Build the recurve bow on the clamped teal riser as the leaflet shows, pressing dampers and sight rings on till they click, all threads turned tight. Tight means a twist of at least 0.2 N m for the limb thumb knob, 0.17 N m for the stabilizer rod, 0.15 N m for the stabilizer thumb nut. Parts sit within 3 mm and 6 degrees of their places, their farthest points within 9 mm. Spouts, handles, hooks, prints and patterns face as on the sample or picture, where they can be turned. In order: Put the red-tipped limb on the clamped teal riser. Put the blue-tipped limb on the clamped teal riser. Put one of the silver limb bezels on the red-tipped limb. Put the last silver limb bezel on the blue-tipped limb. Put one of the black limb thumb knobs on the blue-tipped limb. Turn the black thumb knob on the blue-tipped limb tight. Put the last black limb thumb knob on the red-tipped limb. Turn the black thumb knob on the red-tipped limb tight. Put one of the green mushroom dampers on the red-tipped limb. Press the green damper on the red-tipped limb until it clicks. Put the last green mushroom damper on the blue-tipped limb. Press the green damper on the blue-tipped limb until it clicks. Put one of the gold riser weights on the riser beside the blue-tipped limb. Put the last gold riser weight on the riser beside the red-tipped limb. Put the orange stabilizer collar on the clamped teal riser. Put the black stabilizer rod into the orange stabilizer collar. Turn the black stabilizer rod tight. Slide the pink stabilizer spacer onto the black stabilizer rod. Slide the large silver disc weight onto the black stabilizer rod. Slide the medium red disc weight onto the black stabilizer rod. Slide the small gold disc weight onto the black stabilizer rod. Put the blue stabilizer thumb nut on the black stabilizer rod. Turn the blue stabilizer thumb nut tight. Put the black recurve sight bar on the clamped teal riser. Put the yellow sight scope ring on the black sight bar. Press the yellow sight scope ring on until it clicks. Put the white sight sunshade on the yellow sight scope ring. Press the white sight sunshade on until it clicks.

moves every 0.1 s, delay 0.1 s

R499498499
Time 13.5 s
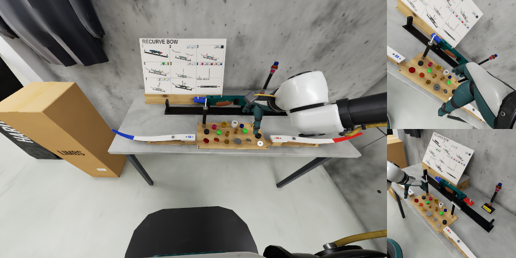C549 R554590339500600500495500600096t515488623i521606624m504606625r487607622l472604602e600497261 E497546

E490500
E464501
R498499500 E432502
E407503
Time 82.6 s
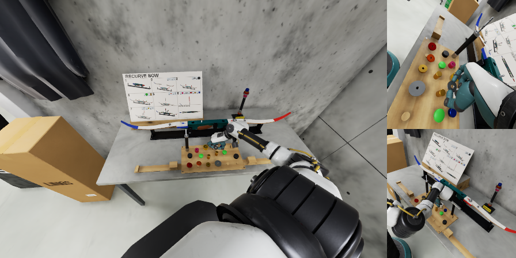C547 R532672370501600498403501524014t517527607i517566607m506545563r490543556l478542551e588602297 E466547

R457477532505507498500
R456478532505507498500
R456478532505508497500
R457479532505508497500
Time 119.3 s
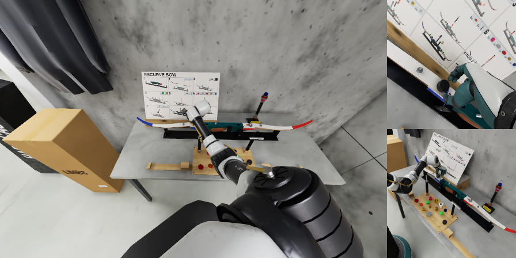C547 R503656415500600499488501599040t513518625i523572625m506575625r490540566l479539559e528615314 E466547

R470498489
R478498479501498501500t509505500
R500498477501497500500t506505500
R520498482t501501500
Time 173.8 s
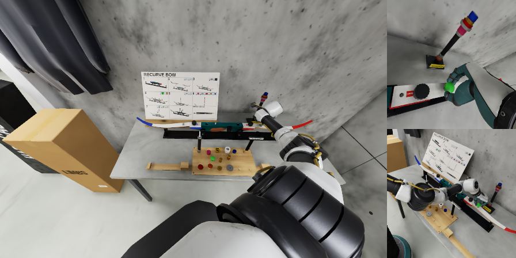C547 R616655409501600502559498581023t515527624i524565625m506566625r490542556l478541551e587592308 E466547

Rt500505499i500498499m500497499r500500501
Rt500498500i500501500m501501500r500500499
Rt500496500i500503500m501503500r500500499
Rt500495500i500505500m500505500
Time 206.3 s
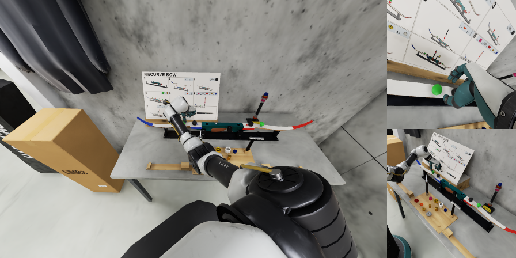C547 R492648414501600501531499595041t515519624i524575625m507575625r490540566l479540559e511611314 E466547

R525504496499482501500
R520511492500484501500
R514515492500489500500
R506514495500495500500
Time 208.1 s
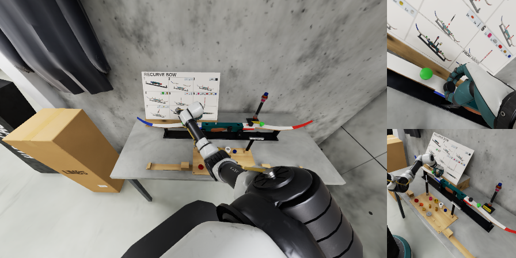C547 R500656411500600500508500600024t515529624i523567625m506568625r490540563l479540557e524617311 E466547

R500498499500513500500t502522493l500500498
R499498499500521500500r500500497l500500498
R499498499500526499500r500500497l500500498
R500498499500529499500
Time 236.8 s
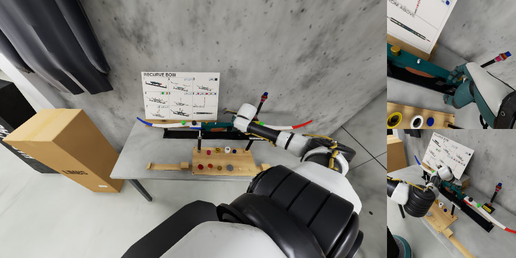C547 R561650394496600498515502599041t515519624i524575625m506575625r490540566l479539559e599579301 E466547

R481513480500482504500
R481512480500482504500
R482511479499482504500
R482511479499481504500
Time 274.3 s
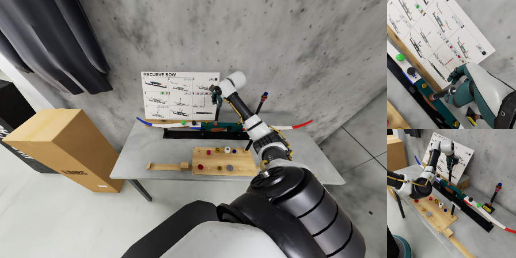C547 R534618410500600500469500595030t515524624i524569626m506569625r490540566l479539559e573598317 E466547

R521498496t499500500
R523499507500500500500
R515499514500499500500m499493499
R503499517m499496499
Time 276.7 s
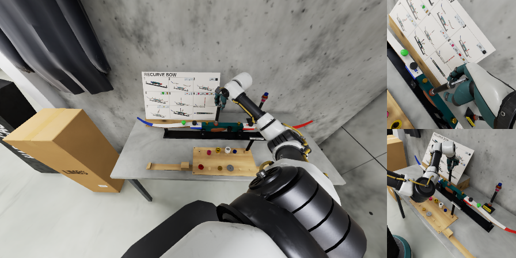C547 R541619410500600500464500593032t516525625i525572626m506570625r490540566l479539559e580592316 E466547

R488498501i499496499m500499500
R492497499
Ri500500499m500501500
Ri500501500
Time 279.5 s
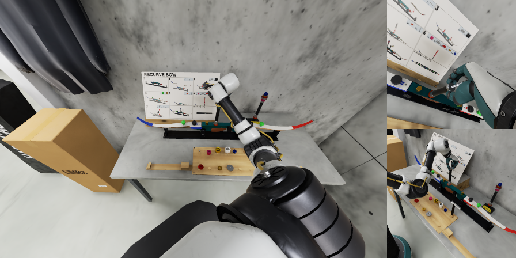C547 R537619411499600500519500598017t511531624i523561624m506564625r491540558l479540553e562604318 E466547

R500498499500523499500
R500498499500516499500t507515496i499495499m500492497r500501499
R501497499500509499500t502501500i499500500m500499500r501500500
Rt502498500i500503500m500502500
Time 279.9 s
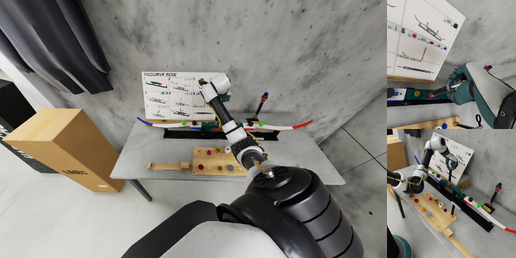C547 R538619411500600500546500589017t508531624i524561625m506565625r490541557l479541552e549607320 E466547

R500498498500501500500t502496500i500504500m500504500
R499498498
Rt501499500m500501500
R499498498500496500500t502499500r499499502l500499502
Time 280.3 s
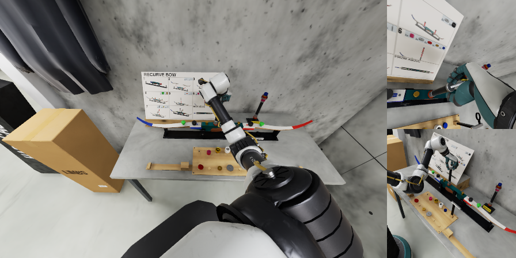C547 R537619411500600500547500588025t510527624i524565625m506568625r491540557l479541552e549607320 E466547

R500498498500487500500t503499500i500501500r499500504l501498503
R501498499500478500500t504499501r500500503l500499505
R501498499500470500500i500502501r500501504
R500498498500465501500t502500500r500500504l500500502
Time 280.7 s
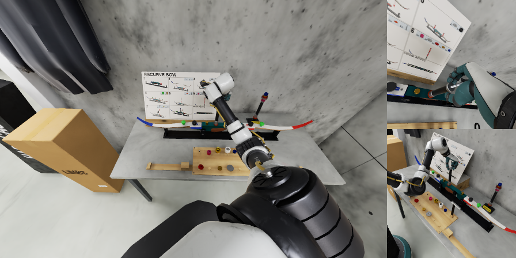C547 R538619411501600500521500598026t514526625i524566625m506568625r491540562l478539557e559605318 E466547

R500498498500462501500i500501500r499501503l500500502
R499497498500465501500r500500502
R499497499501471501500r500500502l500500502
R499497499501480501500t500504500i500496500m500495500
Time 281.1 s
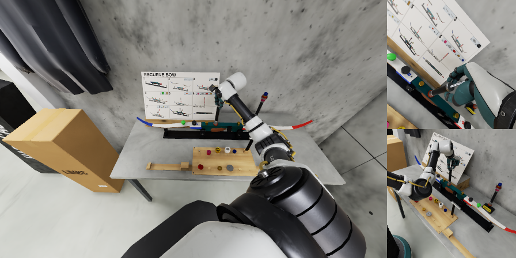C547 R537619411500600500477500597026t515526624i524567625m506568625r490540565l478539559e571599317 E466547

R499498499500490500500
R499498499500497500500t500504500i500496500m500495500
Ri500499499m500498499
Rt501513496i499495498m500494497r500500498l501500498
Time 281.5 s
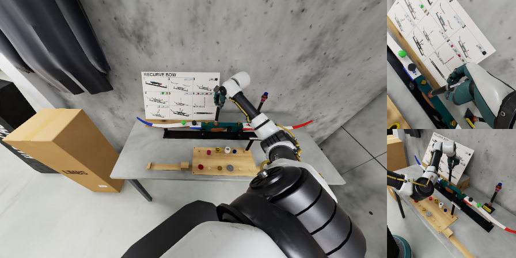C547 R538619411500600500464500593020t515529625i524564625m506563626r490540566l478539560e575595317 E466547

Rt503522492i498490497m500490495r500500497
R499498499500503500500t503526490i498489497m500488495r500500497l501501497
R499498499500509500500r500500497
R499498499500517500500i498488496m499487495r500500497l501500498
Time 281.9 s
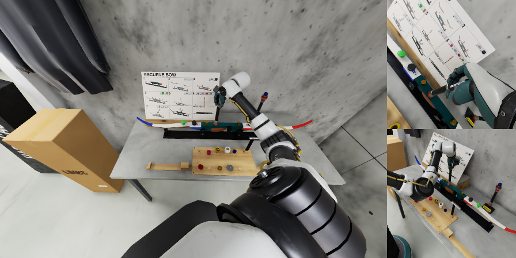C547 R538619411500600500469500595017t514531624i523563625m507563625r490540563l479540556e574596317 E466547

R499498499500523500500r500500497l500500498
R499498499500527500500r500500497l500500498
R499498499500529499500
R500498499500529499500t509525491i499490497m500486494r500501497l500501498
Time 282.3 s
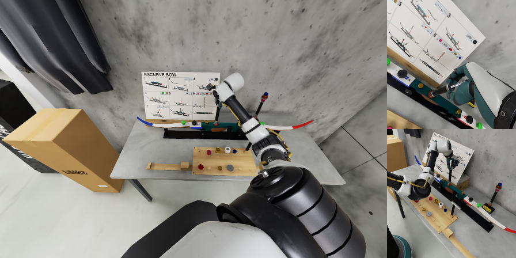C547 R537619411499600500499500600016t509531623i523561624m506564625r490540560l479540554e569601317 E466547

R500498499500529499500
R500498499500527499500t514525491i498492497m499485493l500501498
R500498499500523499500t516525491r499501499
R501498498500516499500
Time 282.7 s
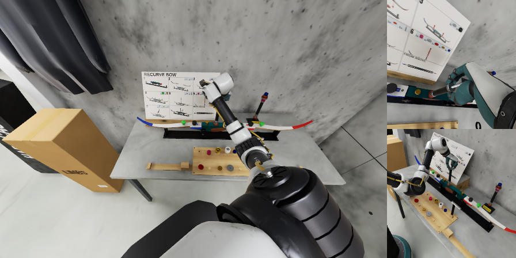C547 R537619411500600500537500593015t507532623i524558624m507564626r490541557l478541552e555607319 E466547

R502498498500508500500t517525491i498494498m499483493r500501499l500501499
Rt518525490r500501499
hold
Rt519526490m498483492
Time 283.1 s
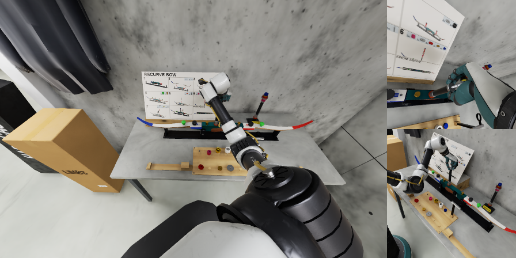C547 R537619411499600501546500589015t508532623i524559624m508565626r490542556l478542551e550607320 E466547

Rt515521493i498495498m498486494
Rt506508498i499498499m499494498
Rt499499500i500501500m500501500
Rt499497500i500503500m501503500
Rt500496500i500505500m501504500
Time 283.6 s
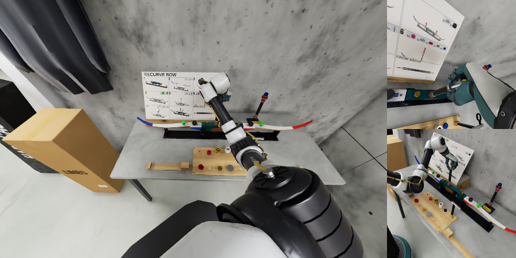C547 R538619411500600500546500589019t508530623i525561624m507566626r490542556l478542551e550607320 E466547

Rt503492500i500509500m500506499r500498503l500499501
Rt505494501i499510501m499503500r500498506l501498505
Rt505497501i499506501m499501500r500498506l500498504
Ri499501501r500500503l501499506
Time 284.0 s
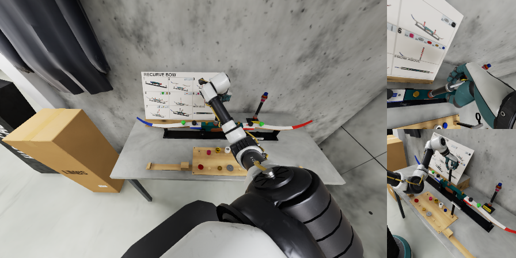C547 R538619411500600500546500589034t512523624i524571625m507571626r490540560l478540554e549607320 E466547

R499493499t502500500i500499500r500500502
R499486499m499500500r500500502l501499503
R500474498t501500500r500500502
R501465497t501498500i500502500m500502500r500500502l500500501
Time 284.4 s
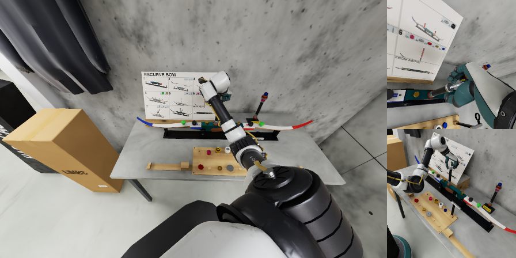C547 R537617411500600500546500589033t514523624i524570625m507571626r490540563l479539559e549606321 E466547

R508466490r500500502
R515478482500501500500i500502500
R518504473
R514528468
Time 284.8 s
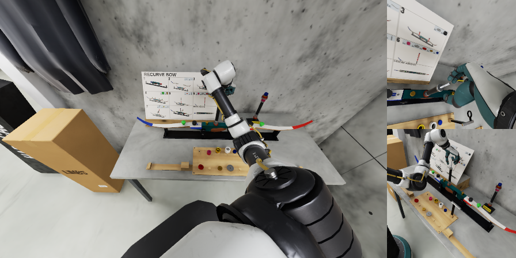C547 R541605407500600501547500588037t515521624i524572625m507573626r490540566l479539560e554602323 E466547

R504543466
R494545467500499500500
R486546469
R481546471499499500500
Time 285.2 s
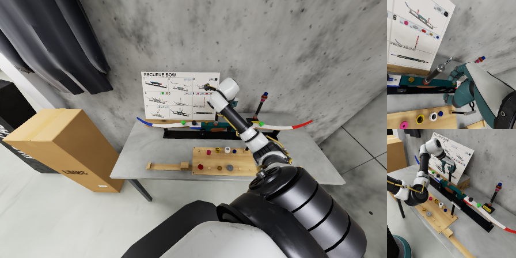C547 R542623393500600501546499589037t515521624i524573625m507573626r490540566l479539560e571609307 E466547

R479545472499498500500
R478545473
R478546472500498500500
R478546473
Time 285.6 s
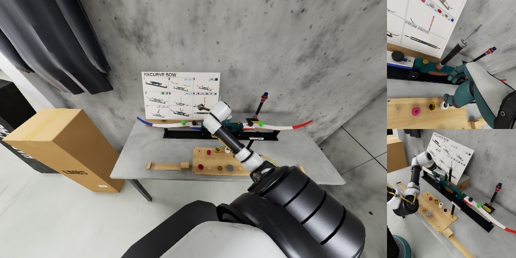C547 R535640383500600500545500589037t515521624i524573625m507573626r490540566l479539560e566619297 E466547

R479546474500499500500
R480546476500499500500
R485544482500499500500
R490540488500499500500
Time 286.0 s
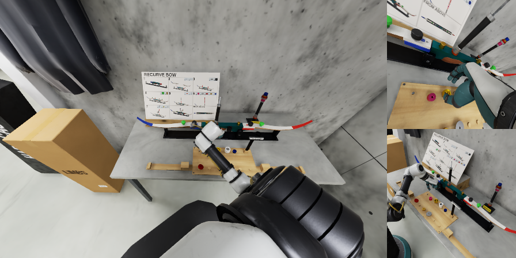C547 R527659373500600500543500590037t515521624i524573625m507573626r490540566l479539560e554630281 E466547

R495530494
R498519497
R499509499
hold
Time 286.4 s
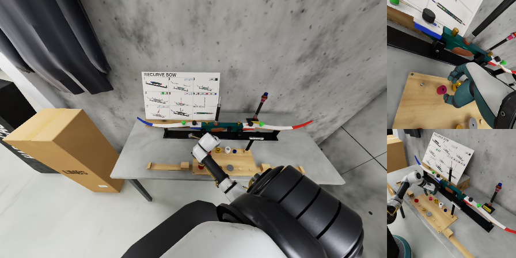C547 R525673370500600500542500591037t515521624i524573625m507573626r490540566l479539560e550633275 E466547

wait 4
R499498500
hold
hold
hold
R499504500
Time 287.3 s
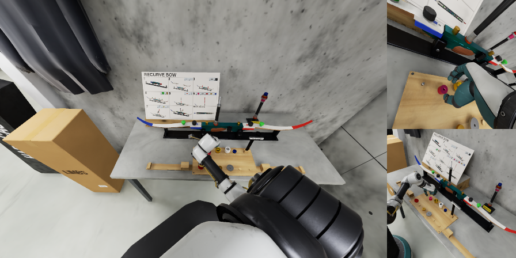C547 R525674370500600500543500591037t515521624i524573625m507573626r490540566l479539560e549633275 E466547

R500511500
R500518500
R500521499500499500500
R499518499
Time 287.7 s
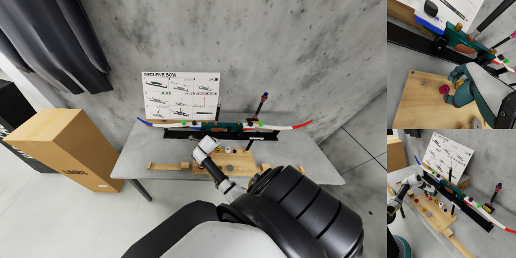C547 R525678370500600500543500591037t515521624i524573625m507573626r490540566l479539560e549633274 E466547

R499514499
R499507499
hold
hold
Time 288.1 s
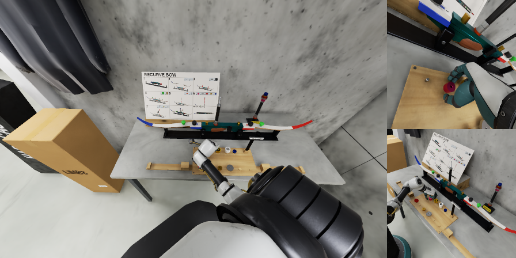C547 R525684370500600500542500591037t515521624i524573625m507573626r490540566l479539560e548633274 E466547

Rt500506500i500494500m500494500
Rt500510500i500489500
Rt500505500i500495500m500494499
Rt500504500i500495500m500494500
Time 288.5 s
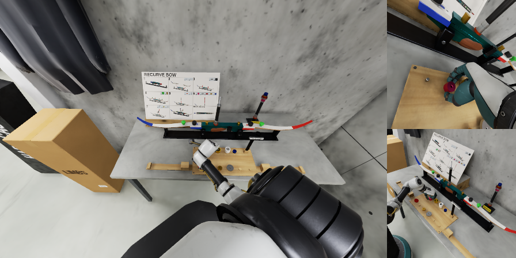C547 R525684370500600500542500591025t515527624i524566626m507568626r490540566l479539560e548633274 E466547

Ri499498499m500498499
Rt501509498i499495499m499497499r500500498l500500498
Rt502515495i499494498m499495497r500500497
Rt502515495i499493498m500494497r500500497l501500497
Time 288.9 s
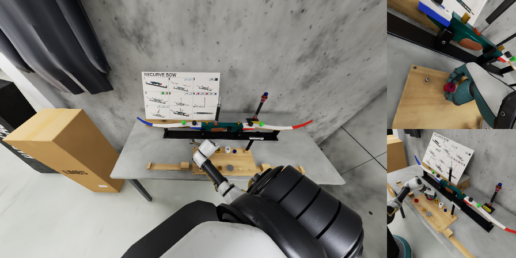C547 R525684370500600500542500591022t515529624i524565625m506566625r490540564l479539558e548633274 E466547

R499498500t501515496i499491498m500492498r500500497
R499493500m500492498r500500497l501501498
R499487500r500500497l500500498
R500476501r500500497l500500498
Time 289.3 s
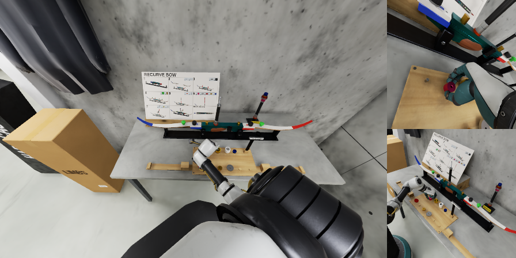C547 R525683370500600500542500591021t515529624i524564626m506565625r490540561l479540556e548633274 E466547

R500466501
R501455504r500501498l500501498
R502449507
R502446512
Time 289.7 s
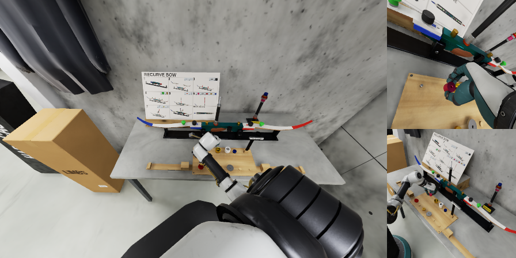C547 R525669371500600500542500591021t515529624i524564626m506565625r490540558l479540553e550632276 E466547

R503446514r499501498l500501498
R504446516
R505447517
R505447518r500502499
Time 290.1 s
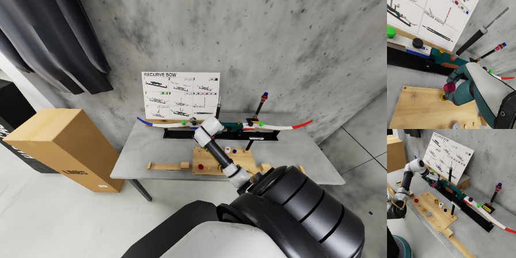C547 R527647377500600500542500591021t515529624i524564626m506565625r490541556l478541551e555628287 E466547

R505448517501500499500
R505447518
R505447519
R506448520
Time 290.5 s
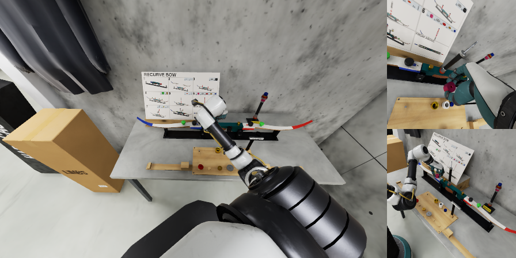C547 R530623386501600501542499591021t515529624i524564626m506565625r490543556l478541551e557618306 E466547

R506449521
R507449523
R507451525
R508455529501500500500
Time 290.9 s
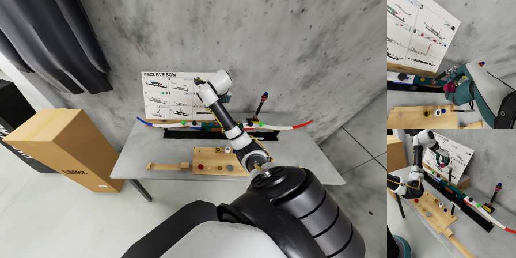C547 R533606394501600501542499591021t515529624i524564626m506565625r490543556l478541551e554610316 E466547

R509462532
R510478533
R509494529
R505506517
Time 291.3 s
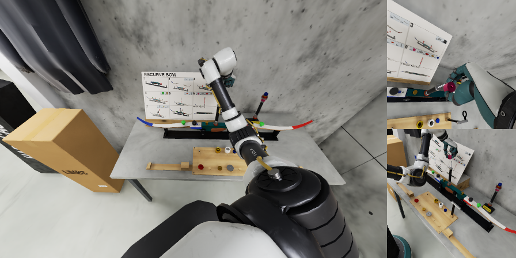C547 R537594407500600501542499591021t515529624i524564626m506565625r490543556l478541551e548599327 E466547

R502509506
R500506500
hold
hold
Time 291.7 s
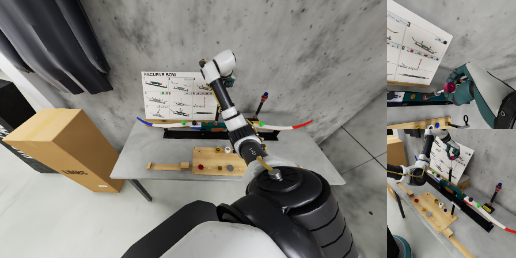C547 R538597411500600501542498591021t515529624i524564626m506565625r490543556l478541551e547598327 E466547

hold
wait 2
R500498497
hold
hold
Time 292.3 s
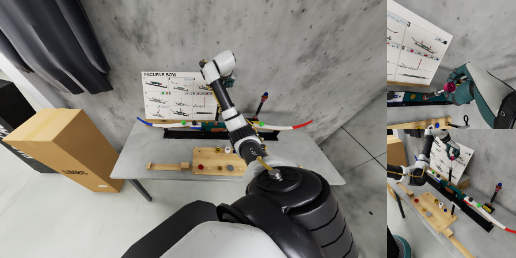C547 R538597411501600502542498591021t515529624i524564626m506565625r490543556l478541551e547599327 E466547

hold
R499501498
R499504498
R499505498
R499504499
